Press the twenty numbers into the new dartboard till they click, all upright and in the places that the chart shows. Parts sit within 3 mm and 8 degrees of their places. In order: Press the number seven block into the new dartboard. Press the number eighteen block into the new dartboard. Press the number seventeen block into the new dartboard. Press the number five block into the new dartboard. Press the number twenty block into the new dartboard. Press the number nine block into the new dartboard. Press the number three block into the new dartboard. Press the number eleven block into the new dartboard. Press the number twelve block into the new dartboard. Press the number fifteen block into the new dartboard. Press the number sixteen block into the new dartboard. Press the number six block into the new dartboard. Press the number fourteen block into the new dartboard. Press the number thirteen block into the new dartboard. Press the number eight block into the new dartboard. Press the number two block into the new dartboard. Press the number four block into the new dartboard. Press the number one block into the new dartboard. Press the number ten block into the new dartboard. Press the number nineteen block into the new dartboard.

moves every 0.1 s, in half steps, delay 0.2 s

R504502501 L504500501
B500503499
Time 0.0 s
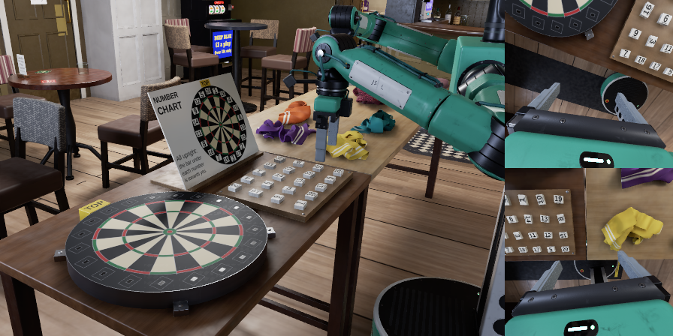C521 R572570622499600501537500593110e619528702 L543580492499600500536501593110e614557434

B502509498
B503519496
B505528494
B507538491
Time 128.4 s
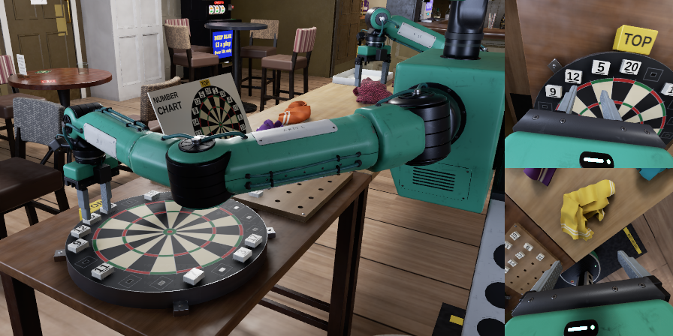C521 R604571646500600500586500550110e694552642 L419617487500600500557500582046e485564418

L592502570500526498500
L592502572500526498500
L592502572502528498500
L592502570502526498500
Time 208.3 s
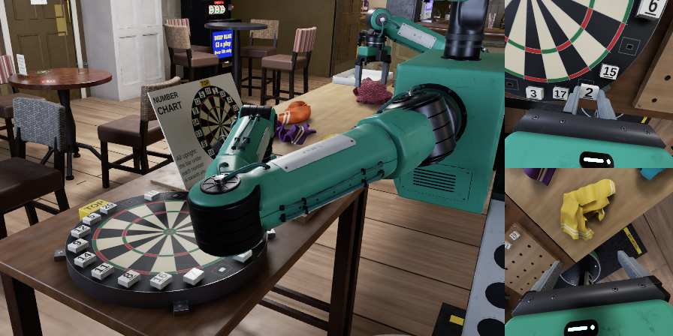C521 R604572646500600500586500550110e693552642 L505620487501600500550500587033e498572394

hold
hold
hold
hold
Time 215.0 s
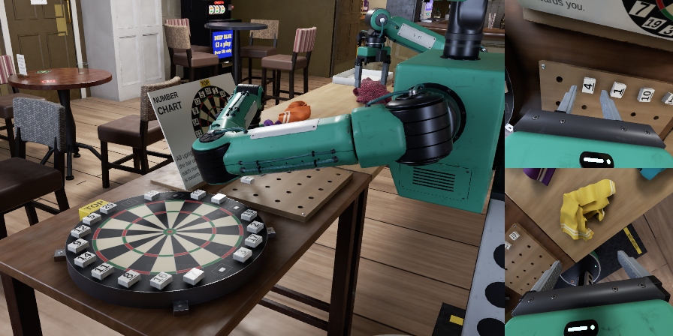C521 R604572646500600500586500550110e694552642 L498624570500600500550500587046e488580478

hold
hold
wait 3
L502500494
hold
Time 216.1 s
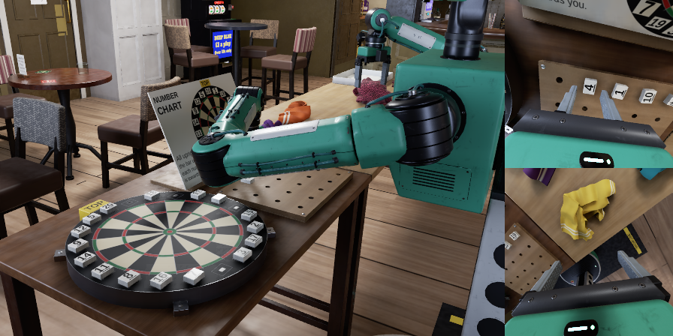C521 R604572646500600500586500550110e694552642 L499624570500600500550500587046e488580477

L504536496
L502526498502502502500
L502518498
L502510496500500500460
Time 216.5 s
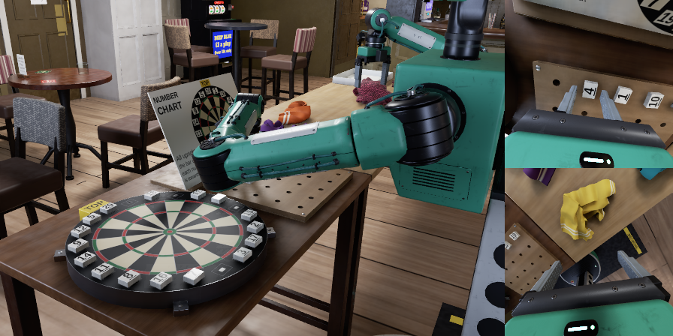C521 R604572646500600500586500550110e694552642 L499631569500600500550500587046e489583477

L502504496500500500460
L502502498500500500464
L500500498
L500496498
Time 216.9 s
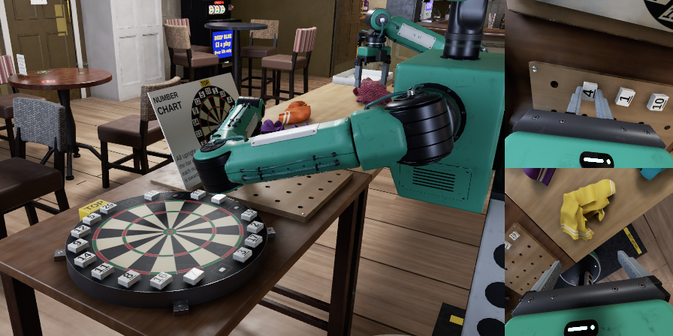C521 R604572646500600500586500550110e694552642 L499632569500600500550500586025e489584477

L500474498
L500450494500502500500
L492440482500512500500
L480446466500526500500e484466480
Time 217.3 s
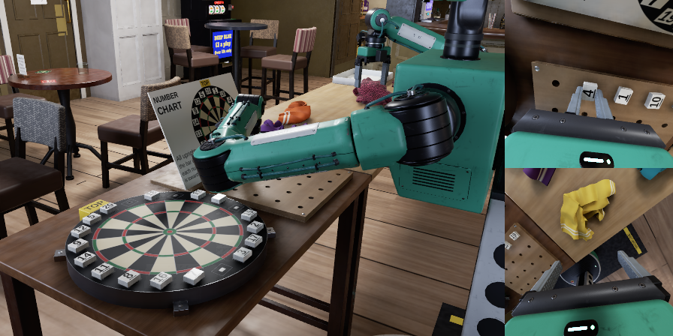C521 R604572646500600500586500550110e694552642 L499627569500600500551500586025e488582477

L464458448500542500500
L450470436500554500500
L440482432500562500500
L436492432500562500500
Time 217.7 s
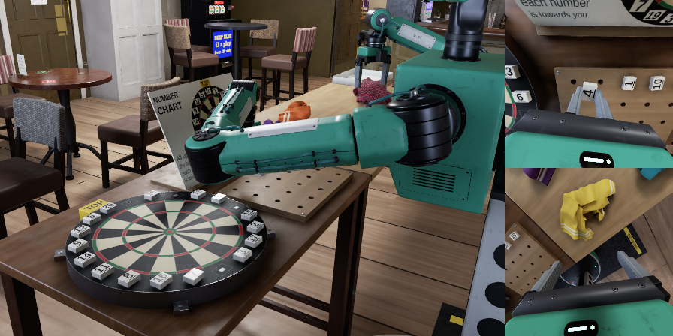C521 R604572646500600500586500550110e693553642 L490617558500600501576500565025e484575467

L432498436498562500500
L430500440498562500500
L426500444498562500500
L424502444500562500500e496484466
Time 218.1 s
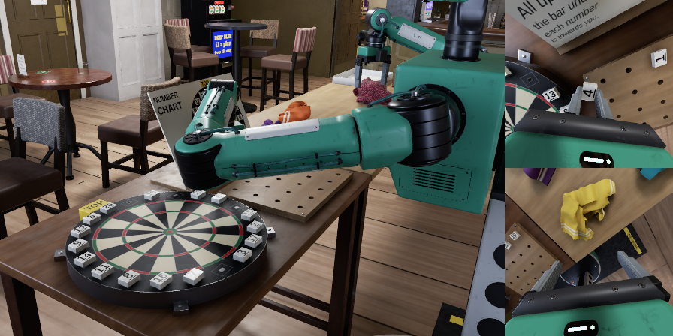C521 R604572646500600500586500550110e694553642 L478616547500600500595500531025e482572454

L424502448500562500500
L424504454500562502500
L430506462500562502500
L438510468500560502500
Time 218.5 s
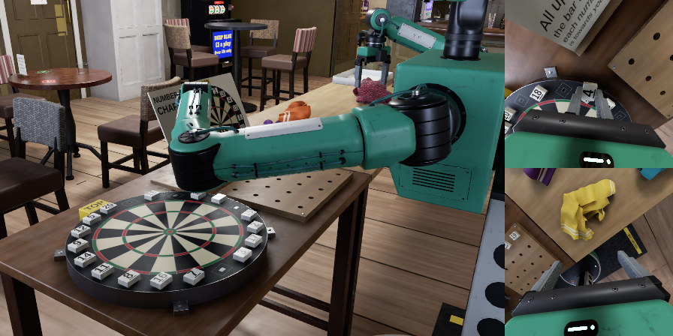C521 R604572646500600500586500550110e694553642 L462616537500600500599500487025e481569445

L454514476500550500500
L468518482500538500500
L484522488500520502500
L494524494
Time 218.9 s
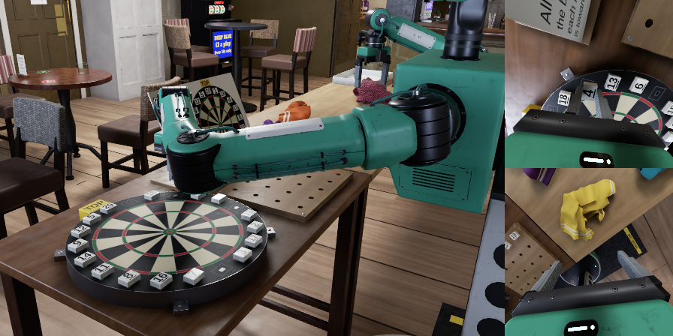C521 R604572646500600500586500550110e694553642 L451619532500600500588500452025e481569442

L502516498
hold
hold
hold
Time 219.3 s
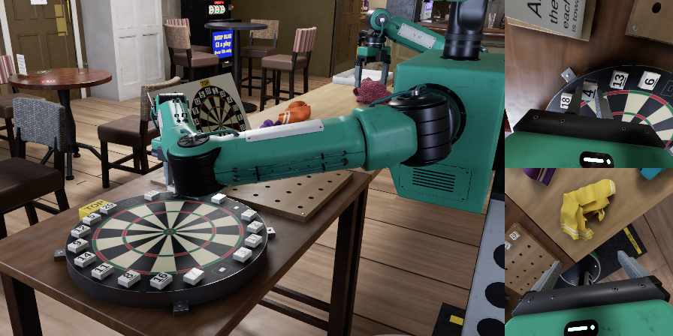C521 R604572646500600500586500550110e694553642 L450622531499600500587501450025e481570442

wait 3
L502502498502502498500
L502508496
L502512496
L502514496
L502512498
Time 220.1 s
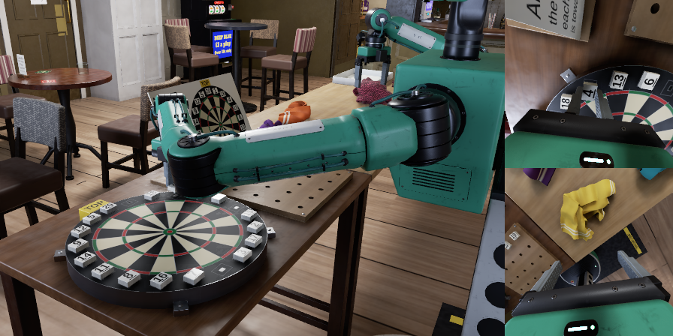C521 R604572646500600500586500550110e694553642 L450623531500600501586500449025e481571441

L502512498
L502512498
L502516498
L502514498
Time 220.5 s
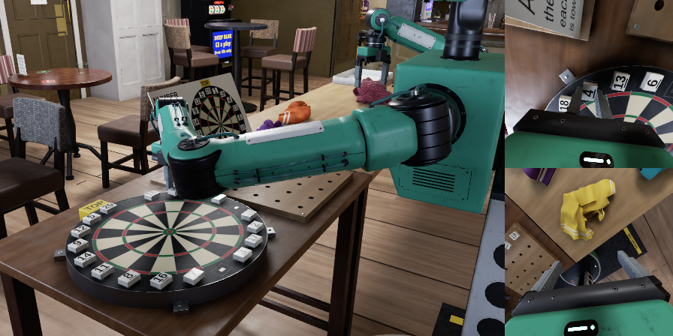C521 R604572646500600500586500550110e694553642 L450625531500600501586500450025e482572442

L502512498500500500500
L502518498
L502522498
L502528498
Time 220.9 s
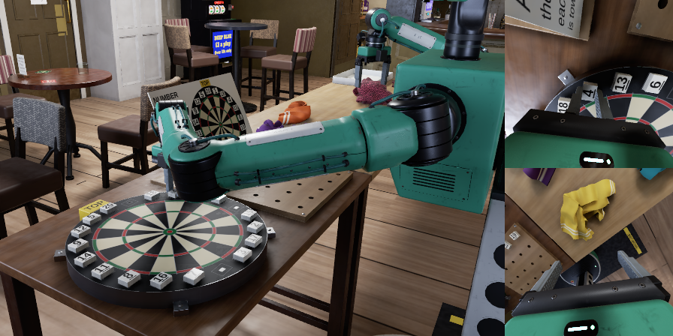C521 R604572646500600500586501550110e694552642 L450626531500600501586501450025e482573442

L500502498500500500500
L502502498
hold
hold
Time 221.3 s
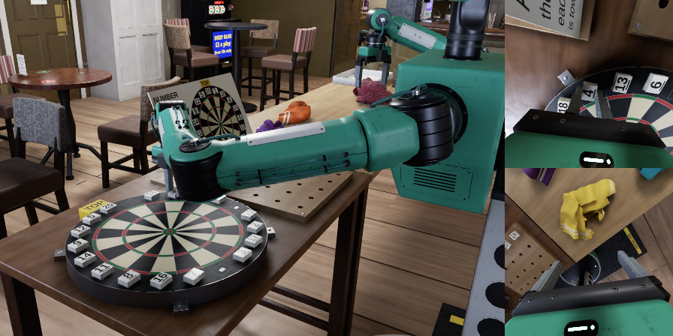C521 R604572646500600500586500550110e693553642 L450627531500600500586500450025e482573442

hold
hold
L502498498
L502496498
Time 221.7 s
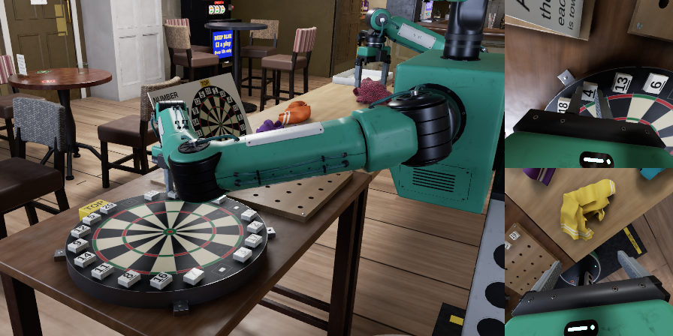C521 R604572646500600500586500550110e694553642 L450627531500600501586500450025e482573442

hold
hold
L504500496
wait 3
L502500498500500500521
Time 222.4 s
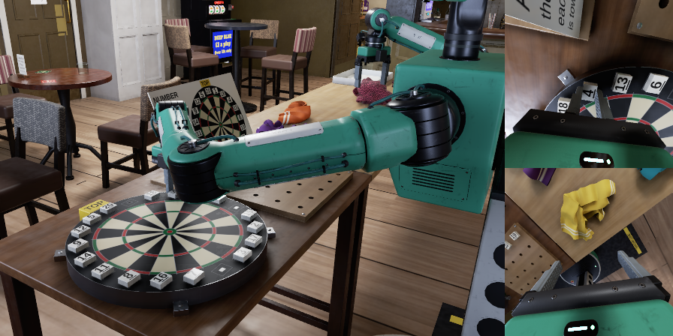C521 R604572646500600500586500550110e694553642 L450627531500600501586501450025e482573441

hold
hold
L502502496
L502500496
L502482498
